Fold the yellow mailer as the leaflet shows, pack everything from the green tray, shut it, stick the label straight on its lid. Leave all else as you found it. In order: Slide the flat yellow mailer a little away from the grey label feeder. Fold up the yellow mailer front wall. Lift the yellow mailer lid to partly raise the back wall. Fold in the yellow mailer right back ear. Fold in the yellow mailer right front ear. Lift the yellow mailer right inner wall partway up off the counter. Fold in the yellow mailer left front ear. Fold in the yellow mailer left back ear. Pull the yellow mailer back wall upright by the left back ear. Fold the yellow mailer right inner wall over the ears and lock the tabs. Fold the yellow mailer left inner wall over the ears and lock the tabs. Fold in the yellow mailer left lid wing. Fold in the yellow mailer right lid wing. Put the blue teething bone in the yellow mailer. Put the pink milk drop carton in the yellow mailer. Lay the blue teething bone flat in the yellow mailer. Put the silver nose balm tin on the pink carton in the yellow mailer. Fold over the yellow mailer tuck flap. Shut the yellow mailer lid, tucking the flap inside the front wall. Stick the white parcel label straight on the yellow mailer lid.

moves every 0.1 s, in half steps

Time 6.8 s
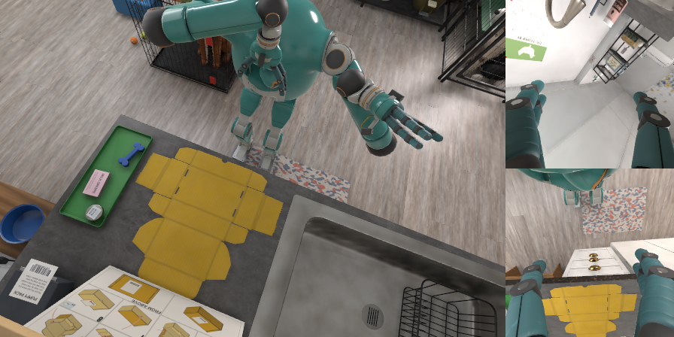C566 R521658393500600500592500462126t500425646i512574647m488574647e451623403 L610617321555478419577551538126t500575645i512426647m488426647e629683358

L547532485510492494500e602462561
L544528489509492496500e588450562
L537522493507492496500e575440560
L531520493507494496500e560434557
L522516493507496498500e547426551
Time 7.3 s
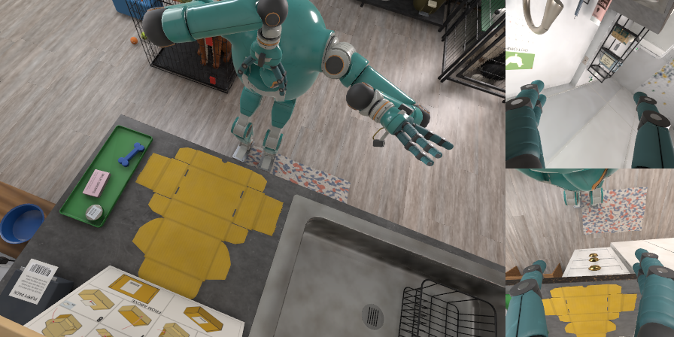C566 R521658393500600500592500462126t500425646i512574647m488574647e451623403 L621624318559480422577544547126t500575645i512426647m488426647e652669374

Re500500500 L512514495507496498500e534420544
L503514497507496496500e520416536
L495516495507498496500e511416532
L489518493507500496500e494418523
L484518492507500496500e484426513
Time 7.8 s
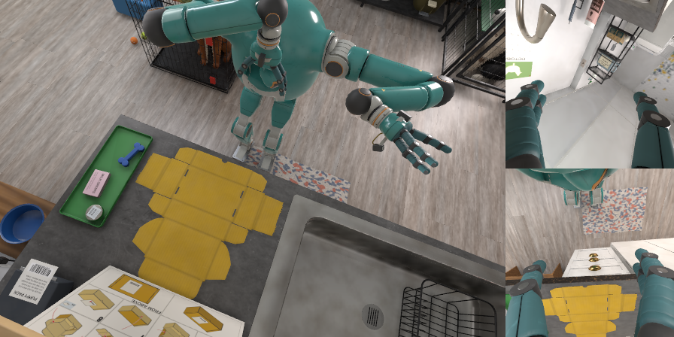C566 R521658393500600500592500462126t500425646i512574647m488574647e451623403 L621628316560483422577538551126t500575645i512426647m488426647e657647384

L478520490507500498500
L473526491509500498500e471430501
L471530493509500496500e466438495
L469532492509502498500
L469532492509502498500
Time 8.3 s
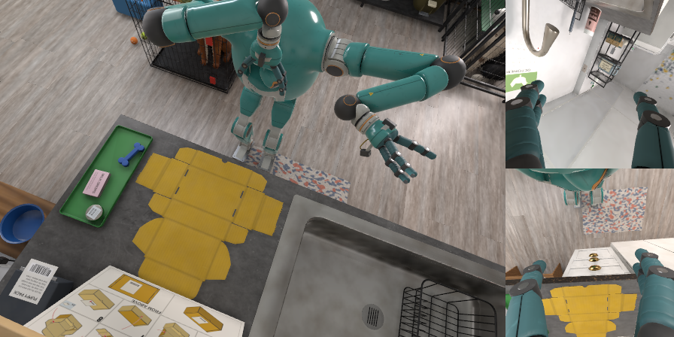C566 R521658393500600500592500462126t500425646i512574647m488574647e451623403 L614635314559486421579532553126t500575645i512426647m488426647e649629383

L470534495509502498500
L470536495508502500500
L470536496506502500500
L472536497506500500500
L476534498506500500500
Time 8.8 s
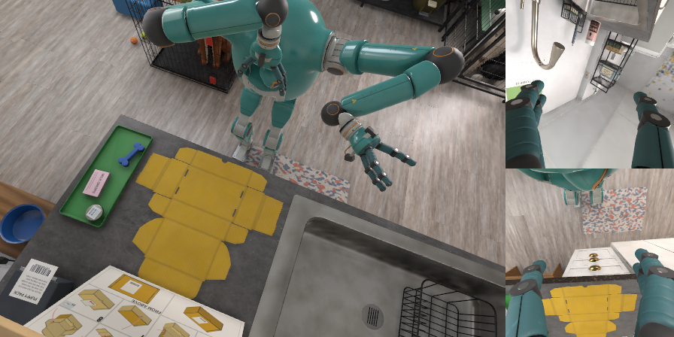C566 R521658393500600500592500462126t500425646i512574647m488574647e451623403 L605646313558491419580527554126t500575645i512426647m488426647e636619379

L479532501506502500500
L481530501506502500500
L484526500506500500500
L487520501504500501500
L491516502
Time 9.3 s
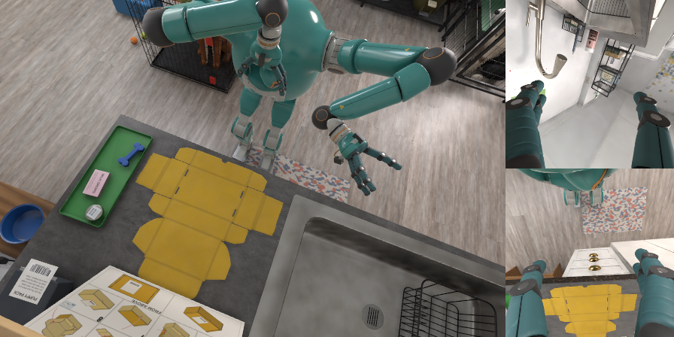C566 R521658393500600500592500462126t500425646i512574647m488574647e451623403 L600654313557495418580524555126t500575645i512426647m488426647e629617375

L494510500502500500500
L496506499
hold
hold
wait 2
L500498498500502500500
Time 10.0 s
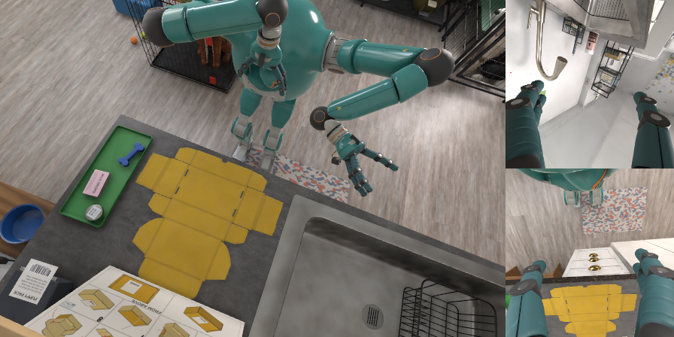C566 R521658393500600500592500462126t500425646i512574647m488574647e451623403 L599655313557496418580524555126t500575645i512426647m488426647e627617375

L499496496498504501500
L500492492497504503500
L502488486495506505500
L503484482493508504500e512496511
L503482480493508504500e511494513
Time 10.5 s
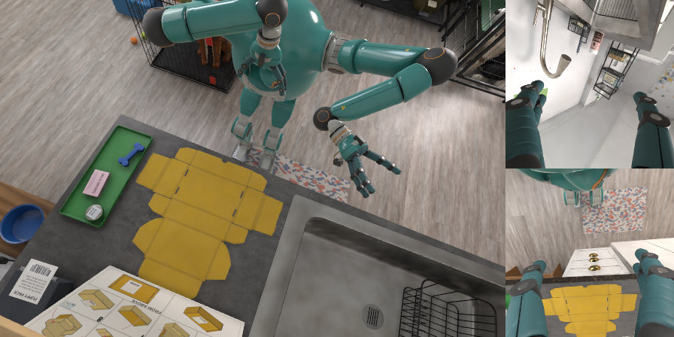C566 R521658393500600500592500462126t500425646i512574647m488574647e451623403 L599653310554494416582528550126t500575645i512426647m488426647e630617376

L500478477490510506500e515498512
L500476475490514508500e521500516
L501472473487516509500e524500519
L501468471487516509500e527502517
L499466471488518507500e529506518
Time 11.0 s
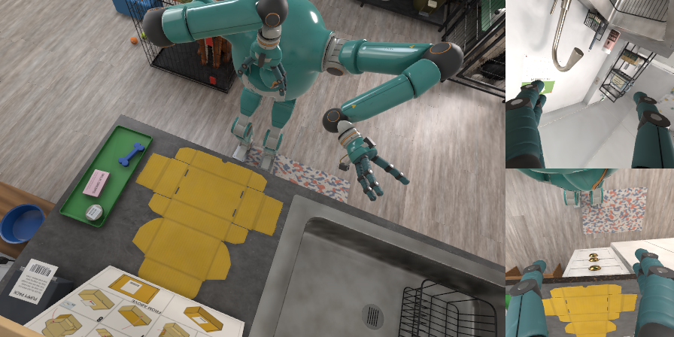C566 R521658393500600500592500462126t500425646i512574647m488574647e451623403 L599645303543489411585539536126t500575645i512426647m488426647e635617380

L497462470486520507500e530506520
L495462470486522505500e529512518
L495460472484524504500e532514519
L492460473484526504500e532516519
L488462474487528503500e533522517
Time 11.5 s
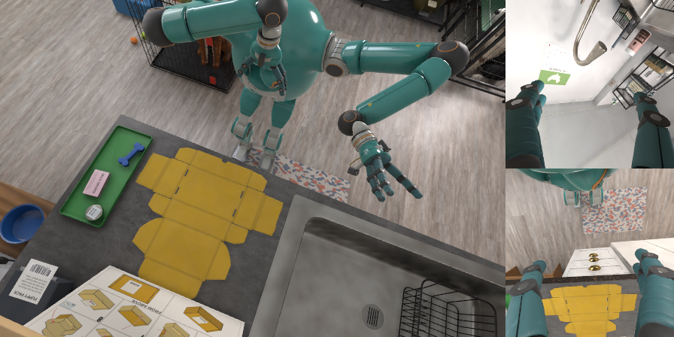C566 R521658393500600500592500462126t500425646i512574647m488574647e451623403 L598634295525478406588547512126t500575645i512426647m488426647e643620385

L483464477487528501500e532526512
L478468480486530498500e531528510
L471472482487532495500e527530507
L467476485487532493500e526534503
L460480488490534491500e523536500
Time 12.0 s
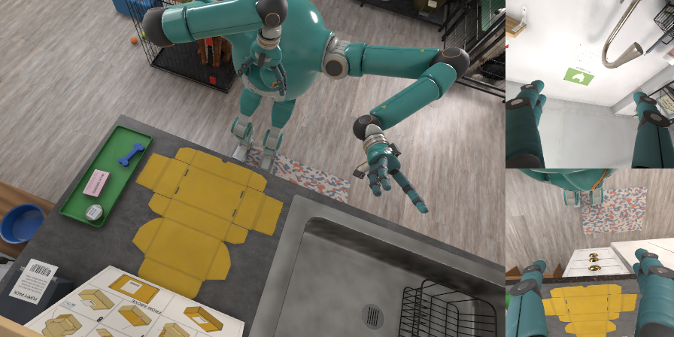C566 R521658393500600500592500462126t500425646i512574647m488574647e451623403 L591625290497467406588544482126t500575645i512426647m488426647e651628388

L451488492490536489500e518538494
L441494495491536485500e513536491
L434502500492536482500e508534485
L429508505491536479500
L421514509492536475500
